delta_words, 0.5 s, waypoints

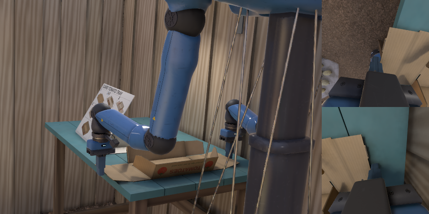R 344 507 1712, -2 100 -1, 86 2 51, 0. L -192 507 1394, 2 100 0, 86 -2 51, 0. Base. Camera 527, 1 17 98, 100 -7 0

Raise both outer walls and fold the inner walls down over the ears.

R left 12 up 8 near 8 tipnear 1 tipleft 2 L right 12 up 7 away 7 tipaway 2 tipright 2 B500500500
